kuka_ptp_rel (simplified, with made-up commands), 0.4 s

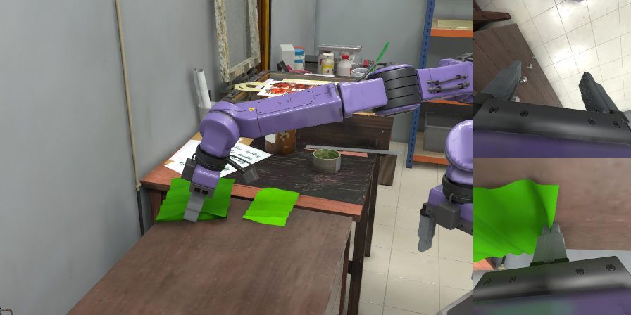R joints 98 -7 -65 47 -132 68 162, 701 -451 20, 28 -20 -94, 59 81 0, 2. L joints 115 10 64 100 90 79 -123, 424 -30 33, 0 0 -100, 0 100 0, 94. Torso joints 464. Camera 1141 352 545, -52 -75 -40, -82 58 -1

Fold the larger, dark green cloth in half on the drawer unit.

R: PTP_REL {A1 -4.22, A2 2.47, A3 -3.45, A4 -15.86, A5 -3.17, A6 5.44, A7 8.13}
R: GRIP(0.0)
L: PTP_REL {A1 -0.04, A2 -0.09, A3 -0.01, A4 -0.09, A5 0.00, A6 0.01, A7 -0.02}
